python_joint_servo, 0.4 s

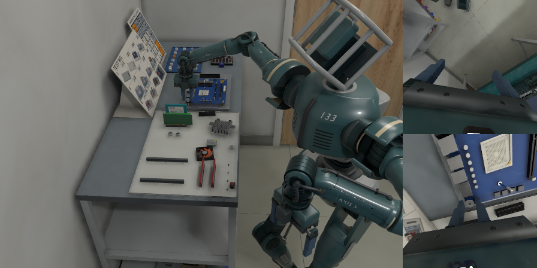R joints 77 106 -99 70 -79 72 90, 194 -727 903, 0 0 -100, -78 63 0, 26. L joints 105 58 -84 109 104 -105 53, 413 262 1115, 0 0 -100, 0 100 0, 110. Torso joints 415. Base. Camera 880 701 1916, -37 -70 -62, -87 49 -4
right.servo_j([1.351, 1.853, -1.727, 1.215, -1.384, 1.250, 1.578])
right.gripper.move(0.026)
left.servo_j([1.835, 1.012, -1.463, 1.898, 1.817, -1.836, 0.927])
left.gripper.move(0.110)
torso.move(0.415)
base.move(0.000, 0.000, 0.000)

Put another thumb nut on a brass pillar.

right.servo_j([1.357, 1.886, -1.627, 1.266, -1.433, 1.344, 1.613])
right.gripper.move(0.032)
left.servo_j([1.834, 1.012, -1.464, 1.898, 1.816, -1.835, 0.926])
